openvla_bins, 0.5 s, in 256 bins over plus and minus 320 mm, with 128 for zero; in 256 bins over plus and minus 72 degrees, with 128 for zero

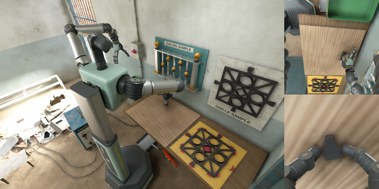R 252 95 1486, 10 77 62, 23 -63 74, 29, tips 0 -25 144, 23 103 129, 0 22 146, -23 98 133. L -190 -341 1358, 27 79 55, 73 -54 42, 126, tips 0 76 145, 23 -74 147, 0 -74 147, -23 -74 147. Base. Camera 1058, -10 -77 -63

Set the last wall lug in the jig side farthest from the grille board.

128 128 128 128 128 128 14 128 133 126 128 126 130 128 120 125 128 126 130 128 128 128 128 128 128 255 128 128 128 128 128 128 128 128 128 128 128 128 128 128 128
